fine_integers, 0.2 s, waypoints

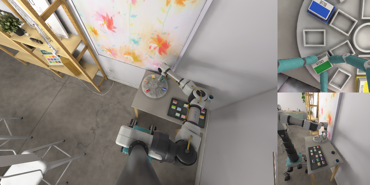R 657 -50 33, 0 -1 -100, 11 99 -1, 25, tips 0 -20 198, 16 9 198, -16 10 199. Base. Camera 38 12 1128, 34 11 -93, 31 -95 0
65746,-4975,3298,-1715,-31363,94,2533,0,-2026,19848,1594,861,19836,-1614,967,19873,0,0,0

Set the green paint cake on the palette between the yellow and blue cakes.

65750,-4997,3315,-1712,-31374,95,1034,0,-1318,19663,850,488,19604,-722,285,19538,0,8,-2
